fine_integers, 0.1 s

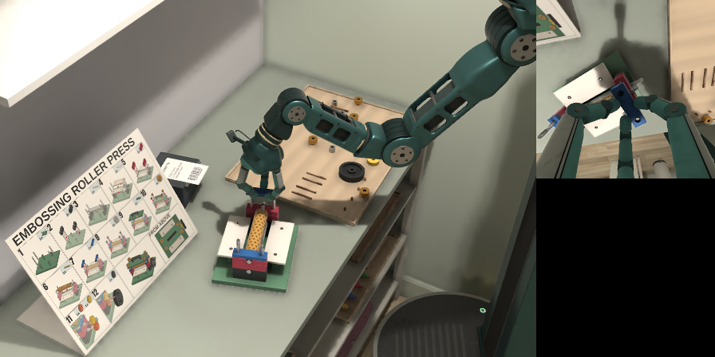R 589 103 139, 1 -5 -100, -89 -45 2, 24, tips 0 -18 152, 20 12 152, -16 9 151. Base. Camera 451 1415 1303, 7 -76 -65, -99 -10 1
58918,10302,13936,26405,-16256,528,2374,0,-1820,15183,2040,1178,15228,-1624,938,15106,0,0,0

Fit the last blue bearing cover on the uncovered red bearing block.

58872,10300,13178,26404,-16255,526,843,100,-1421,14996,540,478,14531,-1019,1035,14922,1,0,-2
